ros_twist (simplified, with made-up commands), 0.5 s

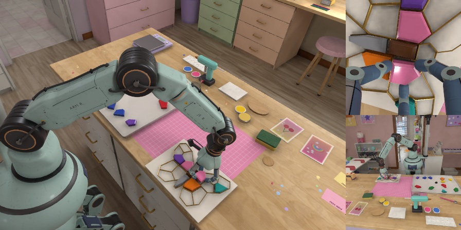R 401 -340 34, -18 8 -98, 92 -33 -20, 41, tips 0 -28 147, 25 14 146, -24 15 146. Base. Camera -37 -645 891, 47 52 -71, 75 -66 2

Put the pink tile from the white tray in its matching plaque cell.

twist: {linear: {x: 0.001, y: 0.001, z: -0.001}, angular: {x: 0.00, y: 0.00, z: 0.00}}
gripper: {position: 0.045}
thumb: {thumb_x: 0.000, thumb_y: -0.023, thumb_z: 0.005}
index: {index_x: 0.028, index_y: 0.016, index_z: 0.008}
middle: {middle_x: -0.024, middle_y: 0.013, middle_z: 0.007}
cmd_vel: {linear: {x: 0.000, y: 0.000}, angular: {z: 0.000}}
